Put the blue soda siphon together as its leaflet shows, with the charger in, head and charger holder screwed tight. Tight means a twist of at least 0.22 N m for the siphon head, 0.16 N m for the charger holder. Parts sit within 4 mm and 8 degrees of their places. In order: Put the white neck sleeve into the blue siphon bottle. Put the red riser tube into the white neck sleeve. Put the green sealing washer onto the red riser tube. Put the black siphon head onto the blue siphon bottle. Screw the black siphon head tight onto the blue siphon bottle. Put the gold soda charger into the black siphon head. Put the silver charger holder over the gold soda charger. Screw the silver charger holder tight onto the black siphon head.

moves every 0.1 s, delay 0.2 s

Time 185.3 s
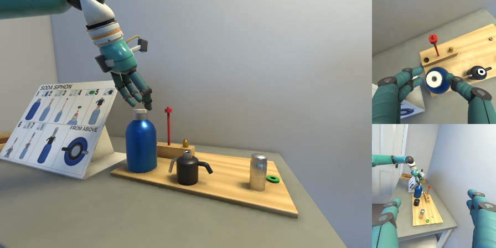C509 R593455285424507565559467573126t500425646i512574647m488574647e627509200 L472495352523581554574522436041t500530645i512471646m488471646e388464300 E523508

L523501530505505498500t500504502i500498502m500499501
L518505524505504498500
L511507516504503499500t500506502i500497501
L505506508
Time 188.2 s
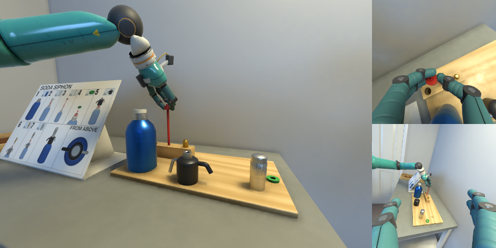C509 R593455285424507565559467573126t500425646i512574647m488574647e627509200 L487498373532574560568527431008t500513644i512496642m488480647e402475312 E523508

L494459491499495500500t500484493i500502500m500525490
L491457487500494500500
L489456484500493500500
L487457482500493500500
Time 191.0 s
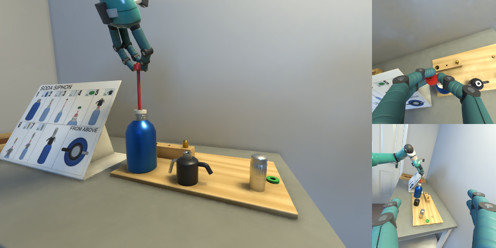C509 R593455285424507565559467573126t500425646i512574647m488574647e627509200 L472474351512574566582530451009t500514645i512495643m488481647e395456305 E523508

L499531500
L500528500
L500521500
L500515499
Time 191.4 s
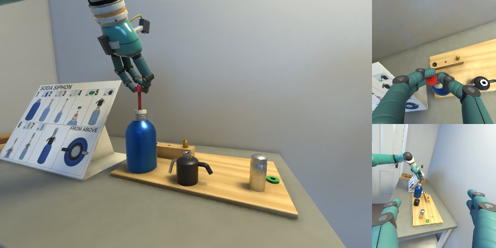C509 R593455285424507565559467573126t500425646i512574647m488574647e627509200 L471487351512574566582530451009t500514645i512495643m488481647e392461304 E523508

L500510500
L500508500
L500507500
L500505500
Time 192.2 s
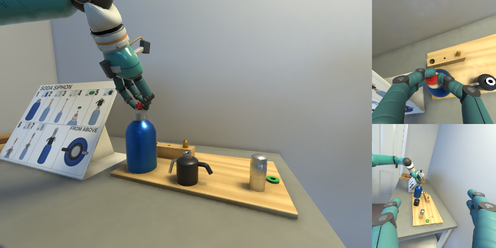C509 R593455285424507565559467573126t500425646i512574647m488574647e627509200 L472497351512575566582530451009t500514645i512495643m488481647e391464303 E523508

L500501500t500495498m500512496
L500502500t500499500m500501500
Lt500501500i500499500m500498500
Lt500503500i500497500m500498500
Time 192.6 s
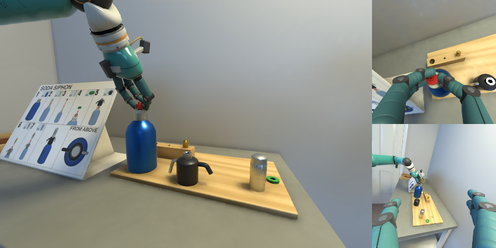C509 R593455285424507565559467573126t500425646i512574647m488574647e627509200 L471497351512574566582530451009t500514645i512495643m488481647e391464303 E523508

Lt500505500i500496500m500497499
Lt500510500i500488501m500495499
Lt500514501i500484503m500492499
Lt500514501i500485503m500496500
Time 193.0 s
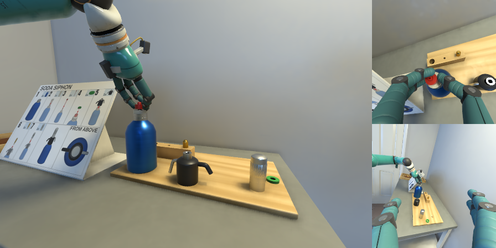C509 R593455285424507565559467573126t500425646i512574647m488574647e627509200 L472497351512574566582530451012t500515645i512494643m488477648e391464303 E523508

L500500500501500500500t500507501m500500499
Lt500501500i500494501m500502500
Lt500498500i500497501m500502500
Lt500499500i500497501m500500501
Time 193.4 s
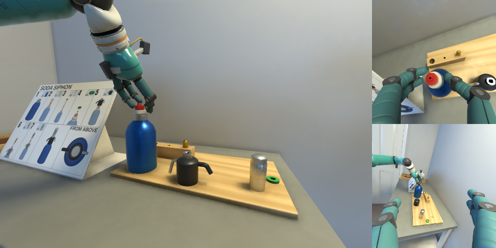C509 R593455285424507565559467573126t500425646i512574647m488574647e627509200 L471497351512574566582530451036t500529645i512478645m488471647e391464303 E523508

Lt500509503i500488503m500490503
Lt500524504i500473504m500474504
Lt500538502i500459501m500464501
Lt500535498i500462497m500466498
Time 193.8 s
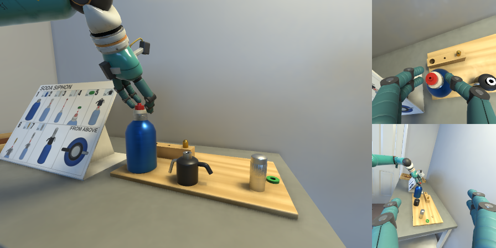C509 R593455285424507565559467573126t500425646i512574647m488574647e627509200 L471497351512574566582531451046t500532647i512469648m488469648e391464303 E523508

Lt500526496i500475496m500475496
Lm500485497
Lm500493498
Lt500502499
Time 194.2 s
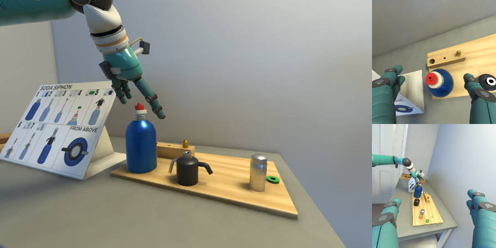C509 R593455285424507565559467573126t500425646i512574647m488574647e627509200 L471497351512574566582531451125t500572647i512428647m488431648e391464303 E523508

L500499500
L500497499
L500493498t500494500i500506500m500507500
L500488495499500500500t500488500i500512500m500512500
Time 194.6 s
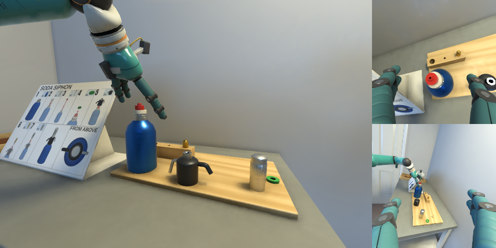C509 R593455285424507565559467573126t500425646i512574647m488574647e627509200 L471497351512574566582530451126t500575646i512426647m488426647e391464303 E523508

L502485493497500500500t500488500m500512500
L509486492495500501500t500490499i500510499m500511499
L517491492493500502500t500493500i500510500m500511500
L525498493492500502500t500495500i500511500m500512500
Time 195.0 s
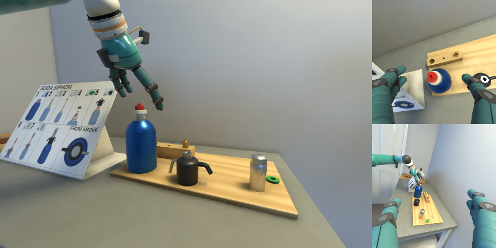C509 R593455285424507565559467573126t500425646i512574647m488574647e627509200 L472492348512576564582529451108t500563646i512438647m488438647e392462304 E523508

L530503493492500502500t500495500i500512500m500512500e535505523
L532507493492500502500t500494500i500511499m500512497
L532510494492500501500t500493500i500511494m500512492e534501517
L532512495493500501500t500492500i500512489m500513486e532498514
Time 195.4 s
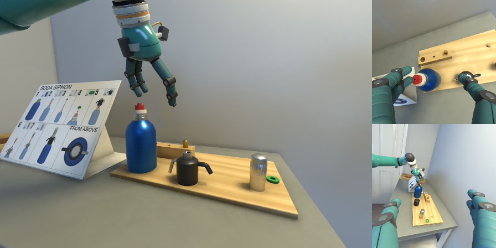C509 R593455285424507565559467573126t500425646i512574647m488574647e627509200 L483491345510583555581525447087t500556646i512451647m488452647e404464313 E523508

L531512496494500501500t500491499i500513485m500512487e530494511
L531513495494500501500t500491495i500511489m500510491e530495509
L530514496494500501500t500491491i500510493m500508496
L530514496494500501500t500490488i500503498m500502499
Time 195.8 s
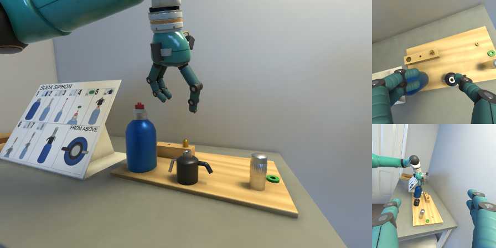C509 R593454285424507565559467573126t500425646i512574647m488574647e627508200 L497496343508589546581521445062t500547645i512467634m488469633e418463320 E523508

L530515496493500501500t500488488i500505500m500504500
L531513496494500501500t500490492i500503500
L531513496494500501500t500492496
L531514496494500501500t500498501
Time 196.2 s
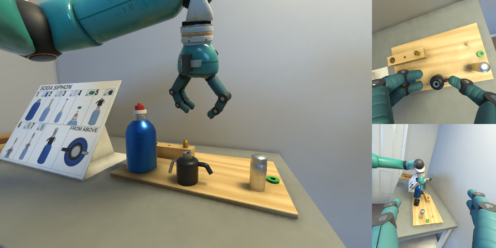C509 R593455285424507565559467573126t500425646i512574647m488574647e627509200 L510503341506593536580517443042t500533632i512473631m488474631e432466323 E523508

L530514496494500500500i500506498m500505498
L530514496494500500500t500497500i500501500m500500499
L530515496494501501500i500499500m500499500
L530515496494500501500t500497498
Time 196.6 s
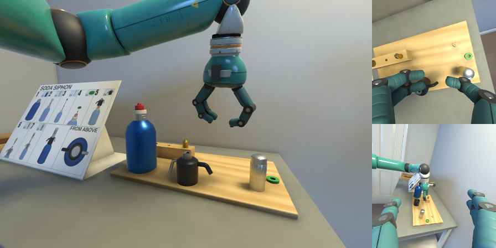C509 R593455285424507565559467573126t500425646i512574647m488574647e627509200 L522508340505596529580513442035t500529631i512476630m488476631e446469324 E523508

L530515497494500501500
L529517497494500501500
L528518496494500501500
L527519496494500501500
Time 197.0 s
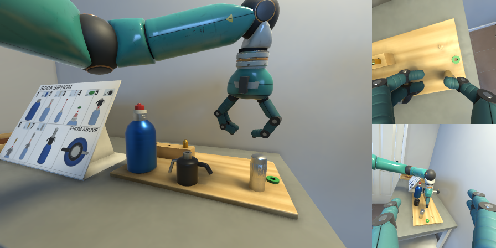C509 R593455285424507565559467573126t500425646i512574647m488574647e627509200 L537515338503598518580508441033t500525629i512475630m488476630e460472323 E523508

L526520497494500501500
L522522498494500501500
L517522498494500501500
L511520499495500500500
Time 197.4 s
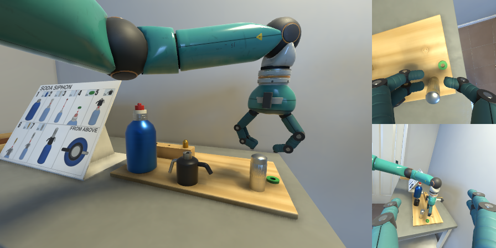C509 R593455285424507565559467573126t500425646i512574647m488574647e627509200 L548524336501600508580504440033t500526629i512475630m488476630e473475319 E523508

L506516500497500500500
L502511500498500500500
L500506500
L500503500
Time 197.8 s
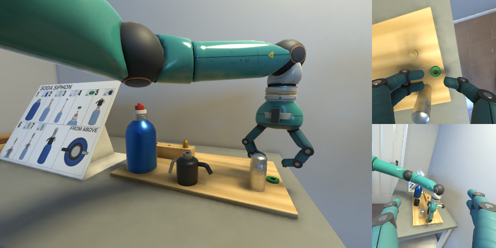C509 R593455285424507565559467573126t500425646i512574647m488574647e627509200 L553532336500600501580501440033t500526629i512475630m488476630e481479315 E523508

L500501500
hold
hold
L500505499
L500510498
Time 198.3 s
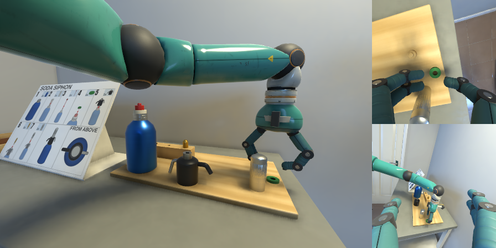C509 R593455285424507565559467573126t500425646i512574647m488574647e627509200 L553533336500600501580500440033t500526629i512475630m488476630e481479315 E523508

L500516498
L500518498t500496500i500504500m500504500
L500516499t500495500m500505500
L500510500i500505500
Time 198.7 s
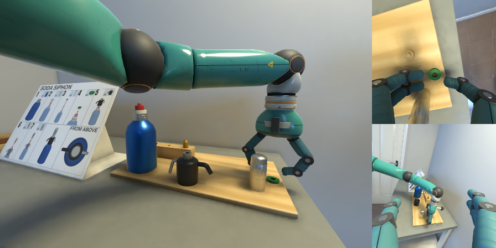C509 R593455285424507565559467573126t500425646i512574647m488574647e627509200 L553537335500600501580500440033t500526629i512475630m488476630e481482315 E523508

L499505500t500497500i500505500m500505500
Lt500498500i500504500m500505500
Li500505500m500505500
Lt500497500i500505500m500505500
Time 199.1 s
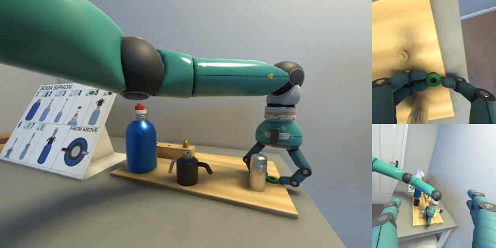C509 R593455285424507565559467573126t500425646i512574647m488574647e627509200 L553542335500600501580500440023t500521629i512480630m488481630e481484314 E523508

Lt500502500m500499500
Lt500499499i500500499m500501499
Lt500497498i500502498m500502498
Lt500494497i500503498m500504498
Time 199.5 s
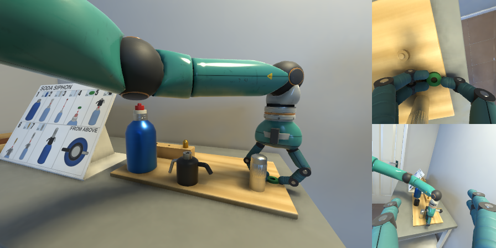C509 R593455285424507565559467573126t500425646i512574647m488574647e627509200 L553542335500600501580500440020t500521629i512484631m488484631e480484314 E523508

L500500500t500497499i500502499m500502499
L500497500t500496499i500503499m500503499
L500494500
L500490500m500504499
L499486500
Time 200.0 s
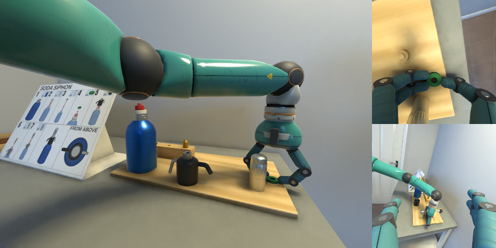C509 R593455285424507565559467573126t500425646i512574647m488574647e627509200 L553542335500600501580500440019t500520628i512483630m488484630e480484314 E523508

L494477502
L487468503
L476463506
L467464507
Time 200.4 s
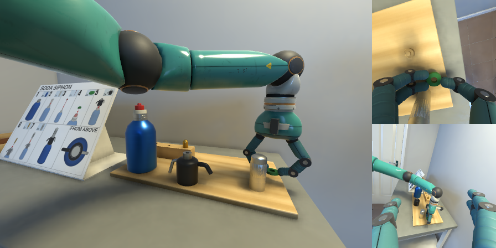C509 R593455285424507565559467573126t500425646i512574647m488574647e627509200 L552535335500600501580500440019t500520629i512483630m488484631e479481316 E523508

L462467509499500500500i500504498
L459470510t500495498m500505498
L456473510i500505498e460482510
L455475510e458476507
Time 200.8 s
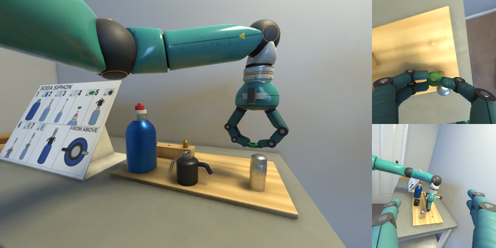C509 R593455285424507565559467573126t500425646i512574647m488574647e627509200 L538520338501600501580500440019t500520629i512483630m488484631e466474321 E523508

L454476511e458475504
L454478511
L453480510499500501500
L453480511e459483495
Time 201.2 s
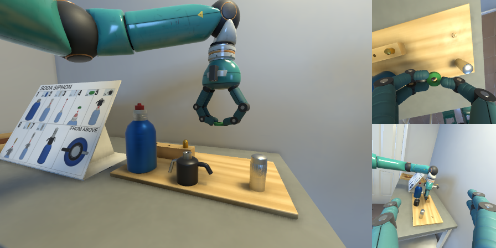C509 R593455285424507565559467573126t500425646i512574647m488574647e627509200 L519508342501600501580500440018t500520629i512484630m488484631e447465324 E523508

L453481511e459479492
L452481511
L452481511
L453482511
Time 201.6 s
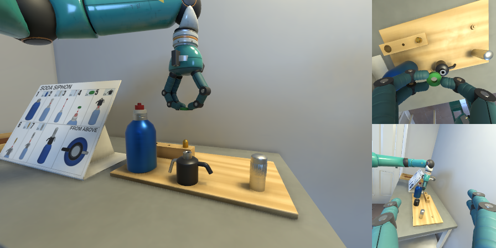C509 R593455285424507565559467573126t500425646i512574647m488574647e627509200 L498500346500600501580500440018t500520629i512484630m488484631e429457322 E523508

L455487510
L460493509
L473500506
L487507503
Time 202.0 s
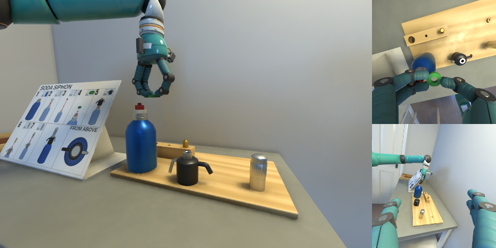C509 R593455285424507565559467573126t500425646i512574647m488574647e627509200 L478492351500600500580500440018t500520629i512484630m488484631e414454316 E523508

L496506501
hold
L500500500
hold
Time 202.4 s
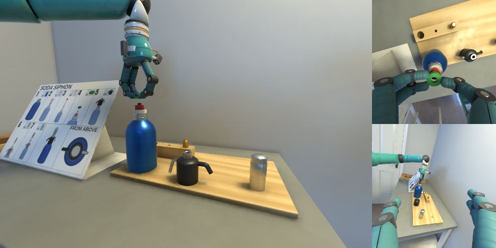C509 R593455285424507565559467573126t500425646i512574647m488574647e627509200 L470494352500600500580500440018t500520629i512484630m488484631e408454314 E523508

L500501500
L500503499
L500506499
L500507499
L500507499
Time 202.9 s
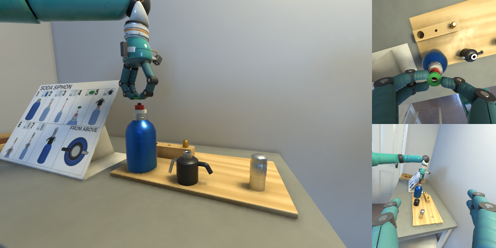C509 R593455285424507565559467573126t500425646i512574647m488574647e627509200 L470494352500600500580500440018t500520629i512484630m488484631e408454314 E523508

L501506499
L501505500
L501503500
hold
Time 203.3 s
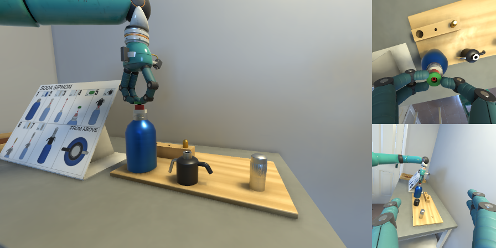C509 R593455285424507565559467573126t500425646i512574647m488574647e627509200 L470497352500600500580500440018t500520629i512484630m488484631e408455314 E523508

hold
Lt500495499
Lt500499504i500500503m500499505
Lt500519516i500479516m500480516
Lt500543518i500456518m500456517
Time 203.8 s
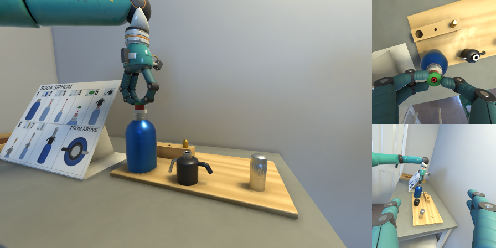C509 R593455285424507565559467573126t500425646i512574647m488574647e627509200 L470498352500600500580500440018t500519629i512484630m488484631e408456314 E523508

Lt500551511i500447511m500447510
Lt500536503
hold
Lt500508498i500492498m500492498
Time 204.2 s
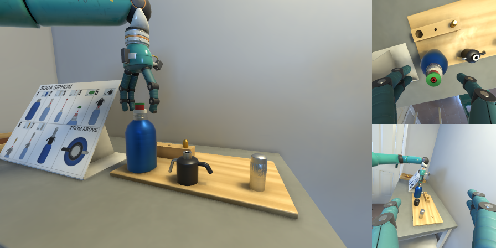C509 R593455285424507565559467573126t500425646i512574647m488574647e627509200 L470498352500600500580500440091t500555648i512447649m488447649e408456314 E523508

hold
Lt500504499i500498500
L500497500t500502500
L500493500t500495500i500505500m500504500
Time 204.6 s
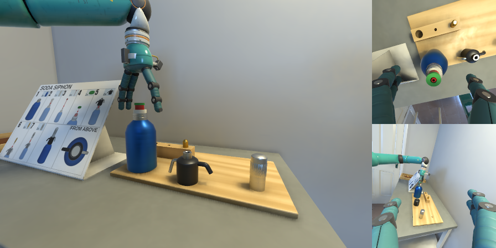C509 R593455285424507565559467573126t500425646i512574647m488574647e627509200 L470498352500600500580500440126t500574646i512427646m488427647e408456314 E523508

L500489499500496500500t500487500i500513500m500512500
L501488497500492500500m500512500
L504492492500484500500t500490500i500511500m500511500
L507499486500475500500t500493500i500511500m500511500
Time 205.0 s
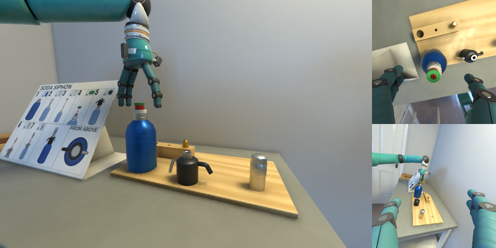C509 R593455285424507565559467573126t500425646i512574647m488574647e627509200 L470495352500600500581500441121t500570646i512431647m488431647e408455314 E523508

L509507479500470500500t500494500i500512500m500511500e497497498
L511512474500467500500t500495500i500511500m500511500e497498498
L513515473500466500500t500494500i500511500m500511500e498500499
L515517476500466500500t500493500i500512500m500511500
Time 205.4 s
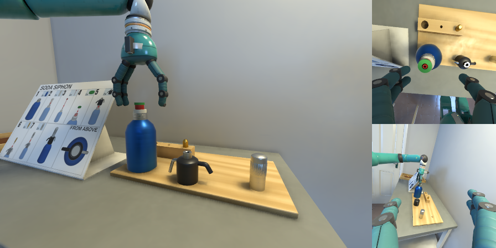C509 R593455285424507565559467573126t500425646i512574647m488574647e627509200 L473495344500600500597500477093t500558646i512448647m488447647e408453313 E523508

L518519480500466500500t500492500i500505500m500505500
L520518484500466500500t500491500i500505500m500505500
L522519490500465500500t500491500i500503500m500504500
L525519495500465500500t500495500i500501500m500500499
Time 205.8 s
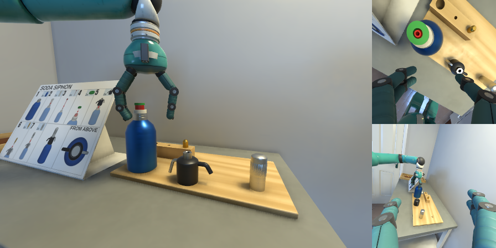C509 R593455285424507565559467573126t500425646i512574647m488574647e627509200 L481503335500600500596500528075t500550646i512458647m488457647e409454314 E523508

L528518500500466500500t500500499i500504500m500503500
L529518504500466500500t500499499i500501500m500501500
L528519506501467499500t500498499m500502500
L525520505501469500500t500493500i500504500m500505500e523507507
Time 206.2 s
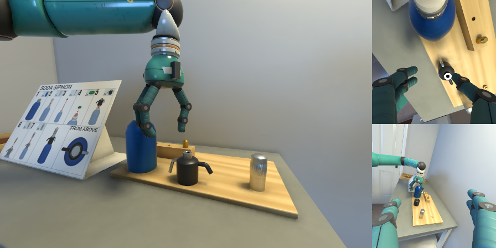C509 R593455285424507565559467573126t500425646i512574647m488574647e627509200 L490510333499600500574501567067t500544646i512460647m488459646e417458319 E523508

L518518504500473500500t500499500i500501500m500501500
L512515503500479500500t500495500i500503500m500504500
L506512501501486499500t500499500i500498500m500498500
L502508500501491499500t500499500
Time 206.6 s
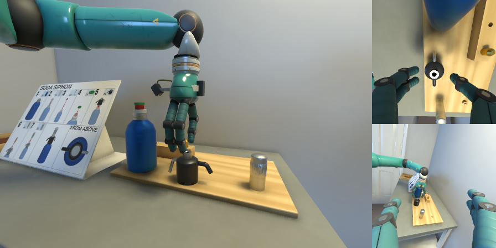C509 R593455285424507565559467573126t500425646i512574647m488574647e627509200 L501518335500600499533501594061t500541645i512463647m488463647e427462322 E523508

L500504500t500501500
hold
hold
hold
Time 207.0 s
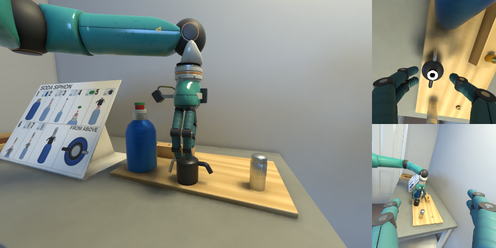C509 R593455285424507565559467573126t500425646i512574647m488574647e627509200 L503522336500600500522500597061t500539645i512461647m488461647e429463322 E523508

L499504499
L499510499
L500516499
L500518499t500496500i500504500m500504500
L500516499t500495500i500505500m500505500
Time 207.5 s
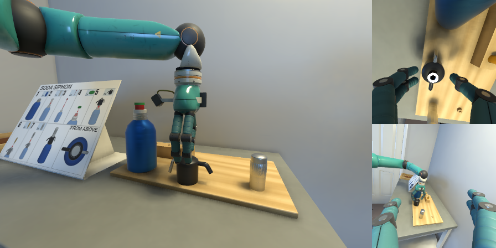C509 R593455285424507565559467573126t500425646i512574647m488574647e627509200 L502524335500600500522500597061t500540645i512461647m488461647e428464322 E523508

L500510499m500505500
L500505500t500495500i500505500m500505500
Lt500495500i500505500m500505500
Lt500495500i500505500m500505500
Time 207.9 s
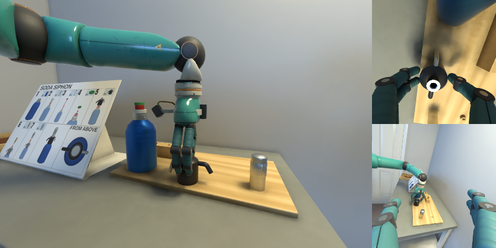C509 R593455285424507565559467573126t500425646i512574647m488574647e627509200 L502530335500600500522500597053t500536645i512465647m488465647e428468323 E523508

Lt500495500i500506500m500505500
Lt500499500i500501500m500501500
Lt500489497i500509498m500508498
Lt500477493i500517495m500517496
Lt500469488i500524492m500524493
R499501500t500504500i500496500m500496500 L500498500
R495503503t500512500i500488500m500488500 L500493500t500470489i500524493m500525493
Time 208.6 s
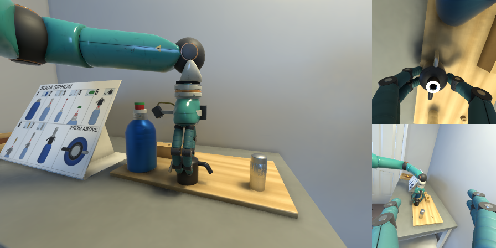C509 R593455285424507565559467573126t500425646i512574647m488574647e627509200 L502530335500600500523500597043t500530645i512471647m488470646e428468323 E523508

R489507506499500500500 L500485500500499500500
R478513511498500501500t500510499i500489499m500489499 L498473501500493500500
R469518515497500502500t500507499i500497499m500497499 L496461503500486500500
R463522519497500501500t500505500i500496500m500496500 L491454506500481500500
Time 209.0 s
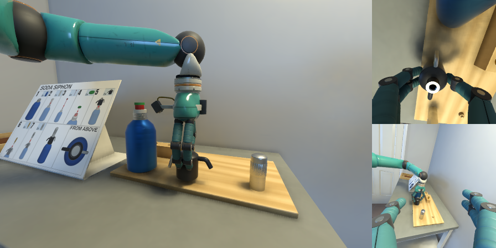C509 R589457287424508565559468574109t500436646i512562647m488562647e626509200 L502526335500600500521500598042t500530645i512471646m488470646e428466322 E523508

R460524521497500501500t500498501i500497500m500497500 L484452509500478501500
R458525521497499502500t500509502i500487501m500487501 L479453512500477501500e486475493
R458526521497500502500t500502500i500498500m500498500 L476455514500477500500e485476492
R458525521497500501500t500511501i500492501m500492501 L473458515500477500500e483480491
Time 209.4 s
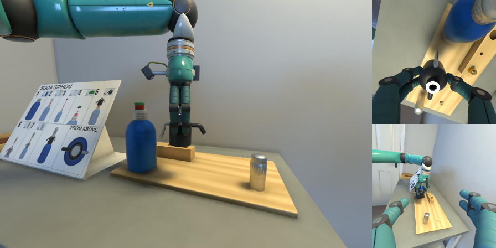C509 R573467295424509564560473575101t500440646i512557647m488557647e624513203 L497506338500600500492500600042t500530645i512471646m488470646e425458321 E523508

R458525521496500501500t500497499i500505500m500505500 L470460516500478500500e484483491
R459525521496500501500t500497499 L469460517500478500500e486483491
R459526521497500502500i500505499m500505499 L468463518500478501500
R459525522497500502500 L469469517500478501500
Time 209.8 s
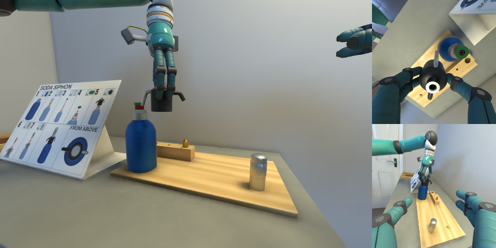C509 R555478304423511563560478577090t500446647i512553647m488553647e620517210 L484488345500600500459500591042t500530645i512471646m488470646e418449317 E523508

R459525522496500501500 L472476515500479500500e489488491
R458525521496500501500 L480490511500483500500e491489492
R458525521497500501500 L489501506500489501500e495495496
R459526521496500501500 L496504502500494501500e498500499
